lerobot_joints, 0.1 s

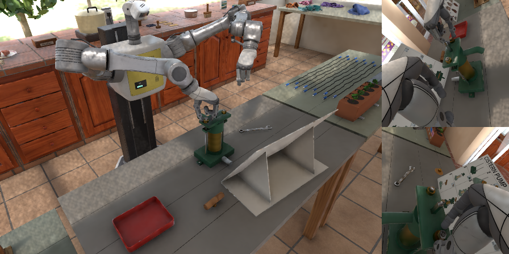R joints 112 58 -98 107 106 -40 16, 658 -62 221, -1 0 -100, 59 81 -1, 11, tips 15 31 134, 17 70 135, 7 47 77, -11 43 69. L joints 104 79 -83 113 118 -54 -7, 603 202 264, 0 -1 -100, -49 87 -1, 14, tips 16 -30 122, 18 -72 124, 7 -47 80, -11 -44 71. Torso joints 596. Base. Camera 1269 -653 765, -63 53 -57, 65 76 -3
{"right_j1.pos": 112.0, "right_j2.pos": 57.8, "right_j3.pos": -98.2, "right_j4.pos": 106.8, "right_j5.pos": 105.8, "right_j6.pos": -39.8, "right_j7.pos": 15.8, "right_grip.pos": 11, "right_thumb_x.pos": 15.3, "right_thumb_y.pos": 30.7, "right_thumb_z.pos": 134.2, "right_index_x.pos": 16.6, "right_index_y.pos": 69.6, "right_index_z.pos": 135.4, "right_middle_x.pos": 7.1, "right_middle_y.pos": 47.1, "right_middle_z.pos": 76.9, "right_ring_x.pos": -10.6, "right_ring_y.pos": 43.1, "right_ring_z.pos": 69.3, "left_j1.pos": 104.0, "left_j2.pos": 78.8, "left_j3.pos": -83.1, "left_j4.pos": 113.1, "left_j5.pos": 118.3, "left_j6.pos": -53.6, "left_j7.pos": -7.1, "left_grip.pos": 13, "left_thumb_x.pos": 16.2, "left_thumb_y.pos": -29.7, "left_thumb_z.pos": 122.4, "left_index_x.pos": 17.5, "left_index_y.pos": -72.3, "left_index_z.pos": 123.9, "left_middle_x.pos": 7.1, "left_middle_y.pos": -46.8, "left_middle_z.pos": 80.0, "left_ring_x.pos": -10.7, "left_ring_y.pos": -43.6, "left_ring_z.pos": 70.8, "t1.pos": 596.2, "forward.pos": 0.0, "left.pos": 0.0, "turn_left.pos": 0.0}

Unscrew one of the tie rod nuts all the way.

{"right_j1.pos": 119.8, "right_j2.pos": 56.6, "right_j3.pos": -109.9, "right_j4.pos": 113.8, "right_j5.pos": 83.8, "right_j6.pos": -38.3, "right_j7.pos": 56.7, "right_grip.pos": 10, "right_thumb_x.pos": 15.1, "right_thumb_y.pos": 30.9, "right_thumb_z.pos": 134.2, "right_index_x.pos": 16.5, "right_index_y.pos": 69.3, "right_index_z.pos": 135.4, "right_middle_x.pos": 7.1, "right_middle_y.pos": 46.9, "right_middle_z.pos": 79.3, "right_ring_x.pos": -10.6, "right_ring_y.pos": 43.3, "right_ring_z.pos": 71.2, "left_j1.pos": 104.1, "left_j2.pos": 78.7, "left_j3.pos": -83.1, "left_j4.pos": 113.1, "left_j5.pos": 118.2, "left_j6.pos": -53.6, "left_j7.pos": -7.1, "left_grip.pos": 13, "left_thumb_x.pos": 16.4, "left_thumb_y.pos": -30.2, "left_thumb_z.pos": 122.4, "left_index_x.pos": 17.3, "left_index_y.pos": -72.1, "left_index_z.pos": 123.8, "left_middle_x.pos": 7.1, "left_middle_y.pos": -46.9, "left_middle_z.pos": 79.4, "left_ring_x.pos": -10.7, "left_ring_y.pos": -43.7, "left_ring_z.pos": 70.5, "t1.pos": 596.3, "forward.pos": 0.0, "left.pos": -0.1, "turn_left.pos": 0.0}
